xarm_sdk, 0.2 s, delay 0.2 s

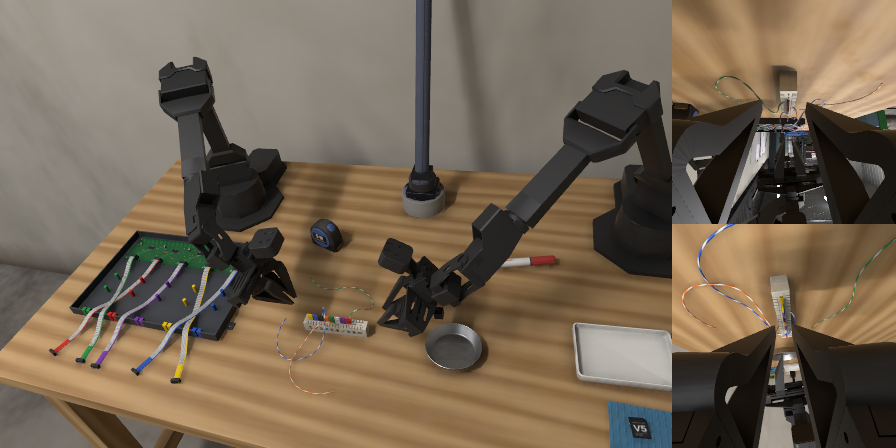R 406 -168 89, -7 61 -79, -100 -2 7, 14. L 390 7 61, 3 -75 -66, 100 0 4, 36. Camera 956 229 795, -69 -34 -64, -31 94 -16
right.set_servo_cartesian([405.7, -168.5, 88.9, 174.9, 37.8, -91.7])
right.set_gripper_position(177)
left.set_servo_cartesian([389.6, 6.6, 61.4, 176.1, 48.8, 87.0])
left.set_gripper_position(464)

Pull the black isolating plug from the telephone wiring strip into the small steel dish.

right.set_servo_cartesian([405.7, -168.6, 88.9, 174.9, 37.8, -91.7])
left.set_servo_cartesian([395.4, -25.0, 38.8, 178.7, 49.4, 90.9])
